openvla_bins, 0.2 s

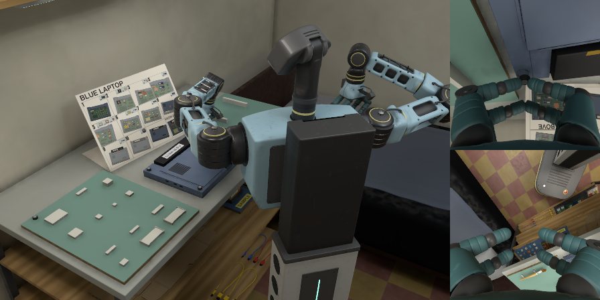R 428 -114 1503, 1 84 53, -89 25 -39, 34, tips 19 -25 110, 19 25 109, -19 25 109, -19 -25 110. L -108 -108 1817, -28 67 69, -66 39 -64, 6, tips 19 10 109, 19 -11 109, -19 -6 107, -19 6 107. Base. Camera 1740, 0 -85 -53

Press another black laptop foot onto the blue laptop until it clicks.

128 128 128 128 128 128 78 128 128 128 128 128 128 128 128 128 128 128 128 128 129 130 128 128 128 0 128 128 128 128 128 128 128 128 128 128 128 128 128 128 128
